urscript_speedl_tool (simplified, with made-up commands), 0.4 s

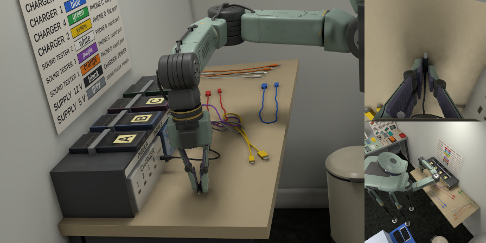R -54 531 958, 0 100 1, -100 0 10, 9. Base. Camera 1360, -6 38 92, 99 17 0

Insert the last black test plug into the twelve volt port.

speedl(in_tool([-0.060, 0.009, -0.146, -0.04, 0.01, 0.70]), a=5)
rq_move(255)
set_base([0.000, 0.000, 0.000])
